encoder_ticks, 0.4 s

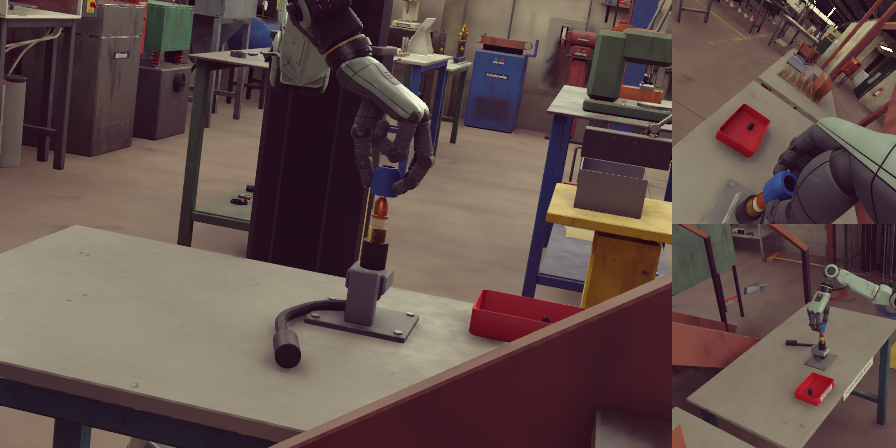R joints -26 62 54 34 -98 -57, 684 430 205, 0 0 -100, -5 100 0, 28, tips 20 33 149, 31 80 150, 8 79 150, -14 52 67. Torso joints 559. Camera 2093 900 458, -91 -35 -21, -38 92 13
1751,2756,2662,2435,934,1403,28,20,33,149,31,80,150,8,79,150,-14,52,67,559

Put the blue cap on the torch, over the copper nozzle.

1756,2802,2507,2464,948,1235,13,23,60,140,29,64,146,7,67,145,-14,52,67,559
